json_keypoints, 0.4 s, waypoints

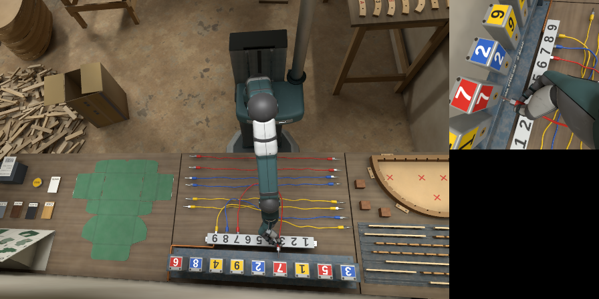R 680 75 153, 57 58 -58, -1 -71 -71, 2, tips 17 35 124, 16 59 126, 7 45 63. Base. Camera 755 30 1388, -37 -14 -92, -5 99 -14
{"arm": {"points": [611.2, 5.5, 222.6, 679.9, 82.6, 160.5, 679.7, 67.4, 145.1], "thumb": [16.9, 35.0, 124.3], "index": [15.6, 58.7, 125.9], "middle": [6.6, 44.6, 62.7]}, "base": [0.0, 0.0, 0.000]}

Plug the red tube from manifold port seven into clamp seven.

{"arm": {"points": [618.8, 7.5, 221.2, 687.5, 83.8, 158.3, 687.3, 69.7, 144.1], "thumb": [17.9, 49.0, 119.3], "index": [17.6, 44.7, 120.9], "middle": [6.6, 44.6, 62.6]}, "base": [0.0, 0.0, 0.001]}
